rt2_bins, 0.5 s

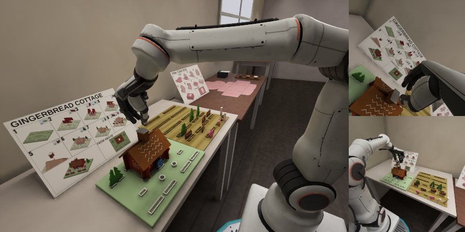R 581 123 212, 6 -27 -96, 100 -1 7, 22, tips 21 45 177, 34 88 178, 9 88 177, -14 57 94, -31 56 84. Base. Camera 177 470 482, 51 -73 -46, -83 -56 -5

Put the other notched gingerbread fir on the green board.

0 118 38 124 153 129 130 214 128 128 128 128 128 128 128 128 128 128 128 128 128 128 128 128 128 128
